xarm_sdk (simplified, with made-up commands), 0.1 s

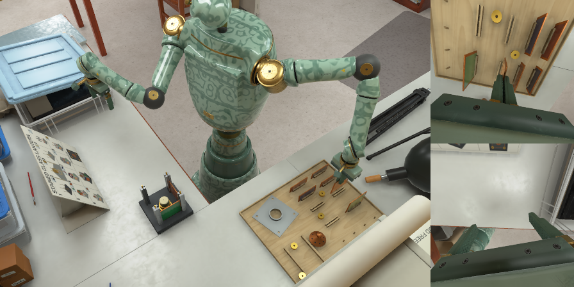R 407 -397 1042, 0 0 -100, 0 -100 0, 110. L 24 598 904, 0 0 -100, -26 -97 0, 2. Base. Camera 958 755 2142, -48 -42 -77, -64 77 -2
right.set_servo_cartesian([407.4, -397.3, 1041.5, 179.9, 0.0, 0.0])
right.set_gripper_position(850)
left.set_servo_cartesian([24.0, 598.2, 903.6, 179.9, 0.0, -15.2])
left.set_gripper_position(16)
base.move(0.0, 0.0, 0.0)

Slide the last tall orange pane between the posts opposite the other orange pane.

right.set_servo_cartesian([407.8, -397.7, 1041.2, 180.0, 0.0, 0.0])
left.set_servo_cartesian([58.3, 566.8, 930.7, 179.9, 0.0, -9.6])
left.set_gripper_position(1)
base.move(0.0, -0.1, 0.0)
